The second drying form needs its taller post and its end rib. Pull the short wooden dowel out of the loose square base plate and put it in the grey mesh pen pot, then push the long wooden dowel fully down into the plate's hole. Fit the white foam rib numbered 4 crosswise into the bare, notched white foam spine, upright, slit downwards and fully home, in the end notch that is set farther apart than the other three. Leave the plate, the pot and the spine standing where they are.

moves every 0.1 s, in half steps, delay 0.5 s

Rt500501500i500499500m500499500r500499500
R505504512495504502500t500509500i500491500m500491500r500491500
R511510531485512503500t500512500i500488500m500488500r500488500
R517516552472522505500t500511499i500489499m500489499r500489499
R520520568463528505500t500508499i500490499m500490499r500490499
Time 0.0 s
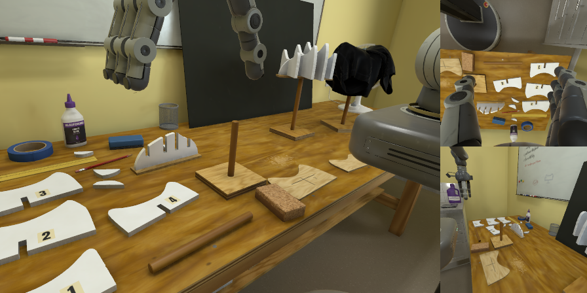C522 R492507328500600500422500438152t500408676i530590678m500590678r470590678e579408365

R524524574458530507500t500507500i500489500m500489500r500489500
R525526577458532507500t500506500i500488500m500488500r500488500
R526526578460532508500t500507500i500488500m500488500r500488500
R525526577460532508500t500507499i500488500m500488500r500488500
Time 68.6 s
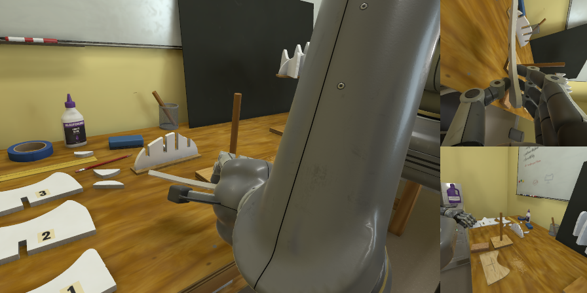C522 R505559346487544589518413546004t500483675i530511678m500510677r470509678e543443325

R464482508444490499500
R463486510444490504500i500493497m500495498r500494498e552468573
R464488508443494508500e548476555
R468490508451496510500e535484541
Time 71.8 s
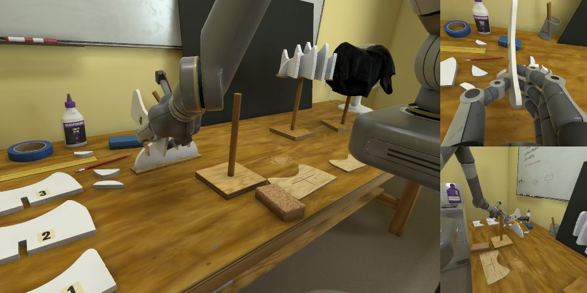C522 R463558405459559569581490557004t500483675i530510677m500510677r470509678e540431362

R498534499
R498528499498500499500
R501516498
hold
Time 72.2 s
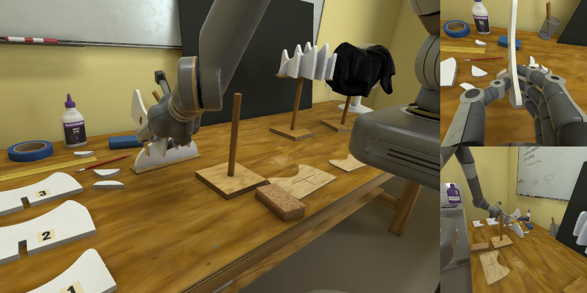C522 R462559405459559569581490557004t500483675i530510677m500510677r470509678e539432362

hold
hold
R499502502
R499504502
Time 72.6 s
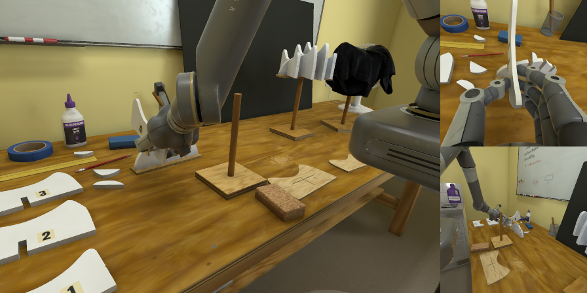C522 R462565405459560569582490557004t500483675i530510677m500510677r470509678e535436361

R502510501500502500500
R502516501
R500522500
R500524500
R501522498
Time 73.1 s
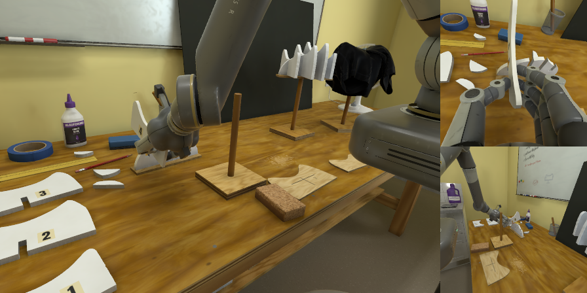C522 R462566404459560569581490557004t500483675i530510677m500510677r470509678e535436361

R501514498
R500506500
R500502500
hold
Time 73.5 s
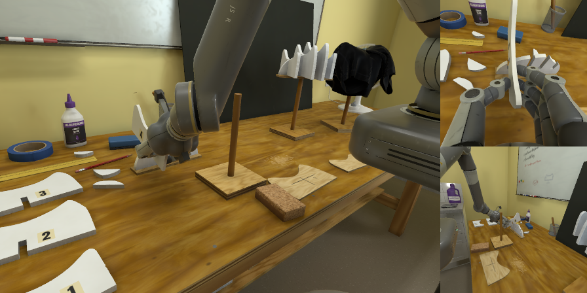C522 R462569405460560569582490556004t500483675i530510677m500510677r470509678e533439361

hold
R500506500
R497510501
R496508503
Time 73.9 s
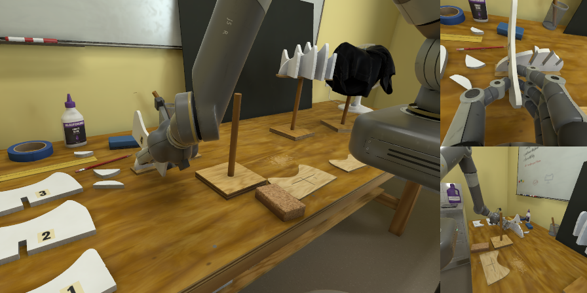C522 R462573404460560569582490556004t500483675i530510677m500510677r470509678e531441360

hold
R499500502
R498498504498500499500
R497494505492500494500
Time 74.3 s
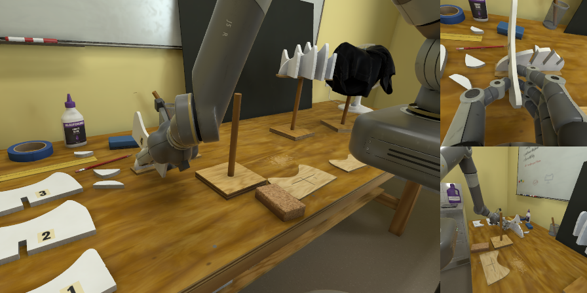C522 R462574405460560569582490556004t500483675i530510677m500510677r470509678e530443360

R496488507486500488500
R494484508483500484500
R494486508482500483500
R494486508480500482500t500510496m500494497r500493497
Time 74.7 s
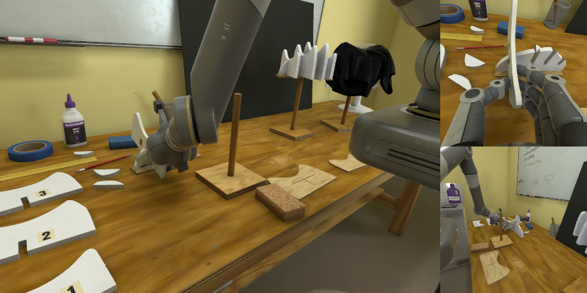C522 R462575405460560569582490556004t500483675i530510677m500510677r470509678e530443360

R494486508480500482500
R494488508484500487500
R495494504487500491500
hold
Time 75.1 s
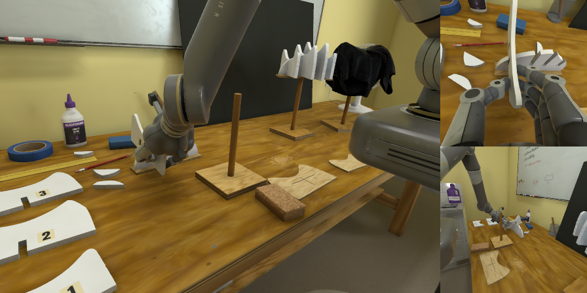C522 R461572406466570563581488558004t500483675i530510677m500510677r470509678e532439366

R499500502
R500506500
R500508500
hold
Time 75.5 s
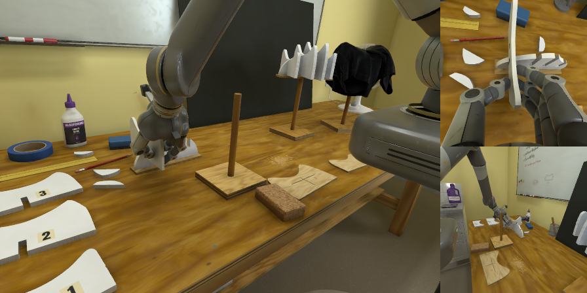C522 R459570407475581553579486559003t500483675i530510677m500510677r470509678e536435376

hold
R502500501
hold
hold
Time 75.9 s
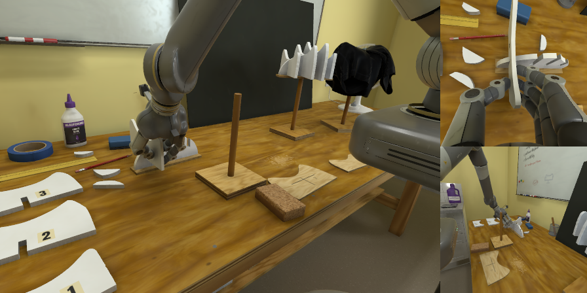C522 R459571407476582551579487559003t500483675i530510677m500510677r470509678e536435378

hold
R500510500
R500520500
R500524500
R500522500
R500516500
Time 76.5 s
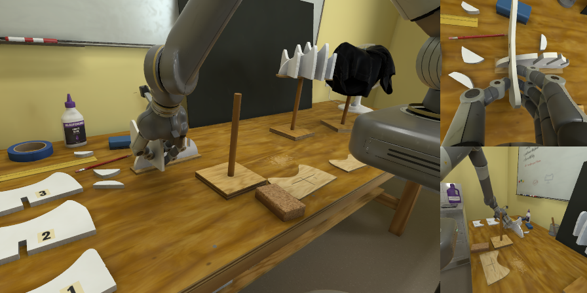C522 R459571407475582551579487559003t500483675i530510677m500510677r470509678e536435378

R500512500
hold
hold
hold
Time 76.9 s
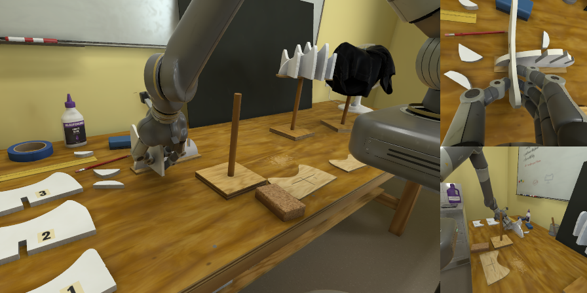C522 R459575408476582551579486559003t500483675i530510677m500510677r470509678e534438378

Rt500508497i500495498m500496498r500495498
Rt500503499i500498499m500499499r500498499
Rt500499500i500501500m500501500r500501500
Rt500498500i500502500m500502500r500502500
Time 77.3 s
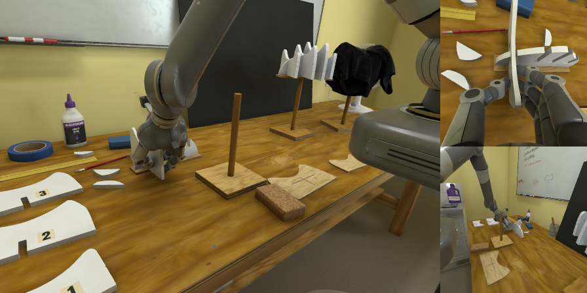C522 R459577408475582551579487559003t500483675i530510677m500510677r470509678e532439378

Rt500497500i500503500m500503500r500503500
Rt500496500i500504500m500504500r500504500
Rt500488500i500514500m500512501r500515500
Rm500512501
Rt500494501m500510501
Rr500504500
hold
Ri500501501
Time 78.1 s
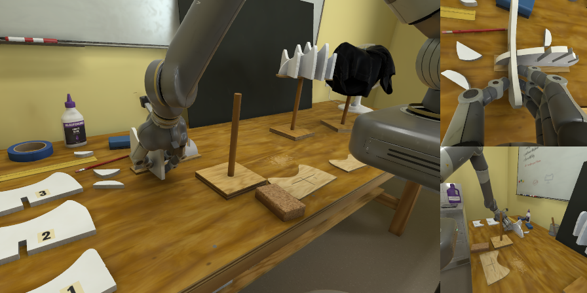C522 R459577408475582551579487559011t500480675i530514677m500514677r470513678e532439378

hold
hold
R505474496t500492500i500508500m500509500r500509500
R506446492t500484500i500515500m500517500r500516500
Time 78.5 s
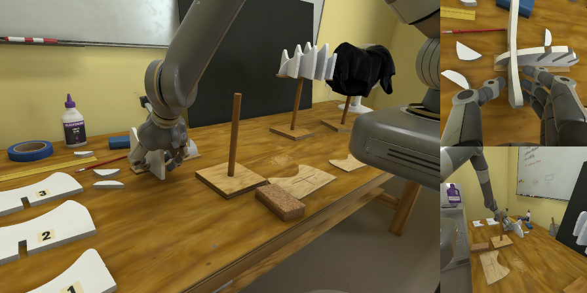C522 R459577408475582551579487559032t500471676i530526677m500526678r470526678e532439378

R510430490m500515500r500515500
R511430488
R514420483
R519412478
R518422480
R513442484
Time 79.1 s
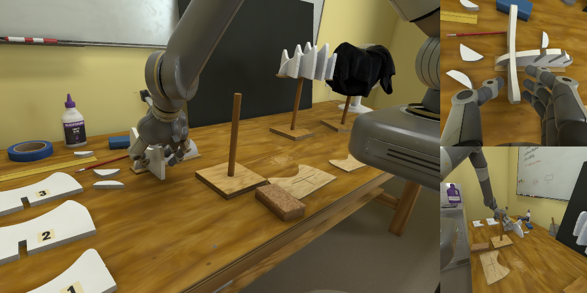C522 R460570406475582551579487560051t500462676i530536678m500537678r470536678e538433378

R506472492
R501492498
hold
R500500500
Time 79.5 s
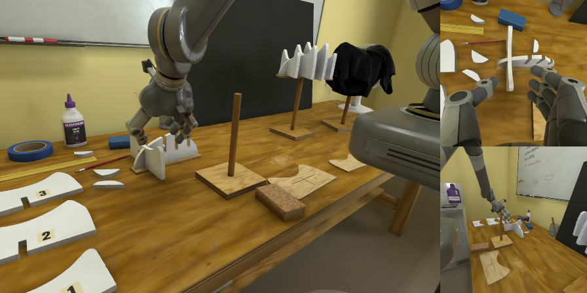C522 R463554403475582551579487560063t500456676i530542678m500542678r470542678e547425377

hold
hold
hold
hold
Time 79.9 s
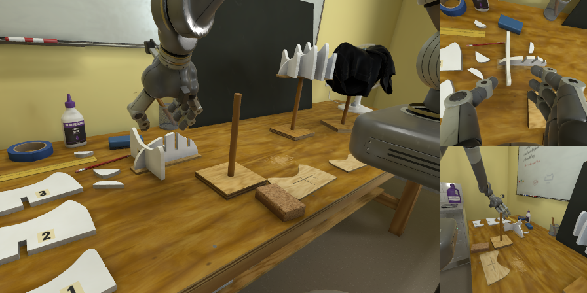C522 R465546401475582551579487560064t500456676i530542678m500542678r470542678e552421376

hold
hold
hold
hold
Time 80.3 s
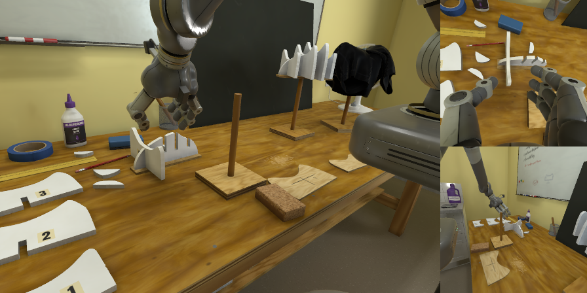C522 R465546401475582551579487559064t500456676i530542678m500542678r470542678e552421376

hold
hold
hold
hold
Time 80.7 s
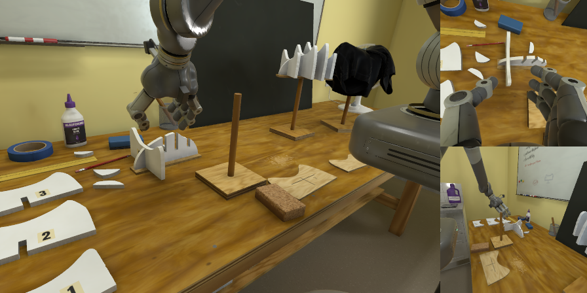C522 R465546401475582551579487559064t500456676i530542678m500542678r470542678e552421376

hold
hold
hold
hold
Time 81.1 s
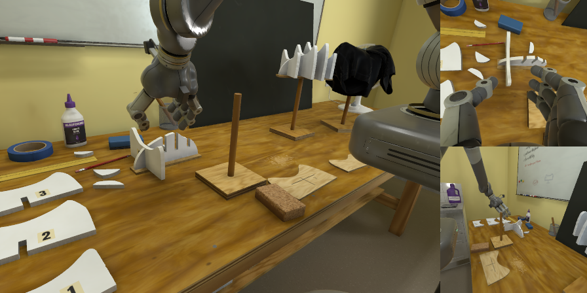C522 R465546401475582551579487559064t500456676i530542678m500542678r470542678e552421376

done
